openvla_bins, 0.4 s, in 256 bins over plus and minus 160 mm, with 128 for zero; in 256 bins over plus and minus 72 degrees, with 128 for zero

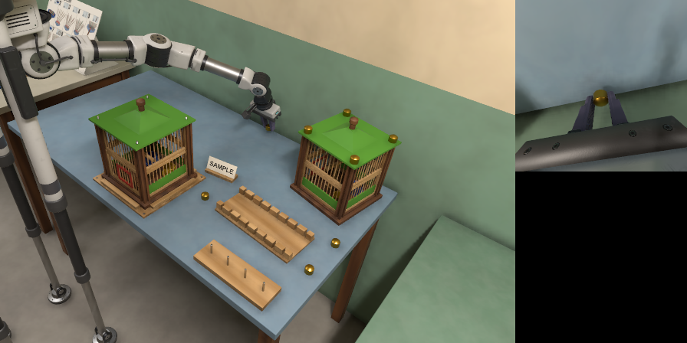R 45 -179 1592, 17 56 81, -77 -43 46, 25. Base. Camera 889, 7 -78 -63

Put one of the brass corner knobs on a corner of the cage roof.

86 102 84 131 99 105 0 128 128 128
